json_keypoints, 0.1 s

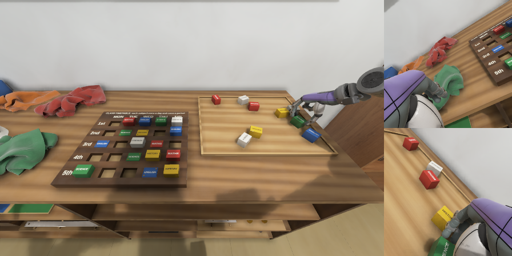R 538 -524 846, 0 0 -100, 98 20 0, 45, tips 15 17 124, 24 77 126, 6 76 125, -10 40 66. L 300 474 993, 0 0 -100, -100 0 0, 96, tips 15 12 123, 21 -106 124, 4 -106 125, -13 -107 122. Base. Head -10 44. Camera 194 -15 1208, 70 -13 -70, -18 -98 0
{"right": {"points": [538.2, -523.8, 966.4, 506.3, -530.4, 846.5, 569.5, -517.7, 846.3], "thumb": [15.4, 16.9, 124.5], "index": [23.9, 76.7, 125.8], "middle": [6.2, 76.2, 124.9], "ring": [-9.8, 40.5, 66.0]}, "left": {"points": [300.1, 473.8, 1113.1, 241.9, 473.7, 993.2, 357.9, 473.8, 993.0], "thumb": [15.0, 12.0, 123.1], "index": [21.1, -105.7, 124.2], "middle": [4.0, -106.2, 125.3], "ring": [-12.5, -106.9, 121.5]}, "base": [0.0, 0.0, 0.000], "head": [-0.179, 0.774]}

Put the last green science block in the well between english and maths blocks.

{"right": {"points": [538.4, -522.9, 957.4, 510.4, -528.7, 837.5, 565.8, -517.4, 837.3], "thumb": [15.4, 20.9, 124.5], "index": [23.9, 70.7, 125.8], "middle": [6.2, 72.2, 125.9], "ring": [-9.8, 40.5, 66.1]}, "left": {"points": [300.0, 473.9, 1112.9, 241.7, 473.8, 993.0, 357.7, 473.9, 992.8]}, "base": [-0.1, -0.1, 0.000]}
